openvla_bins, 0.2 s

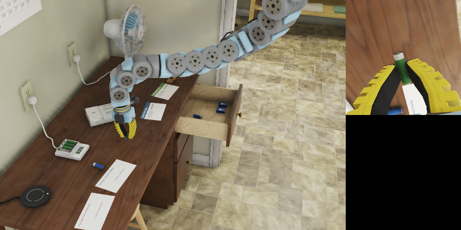R -187 86 1645, 10 82 56, 94 12 -33, 11. Base. Camera 1262, 0 -81 -58

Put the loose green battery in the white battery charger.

125 139 114 122 76 92 28 128 128 128
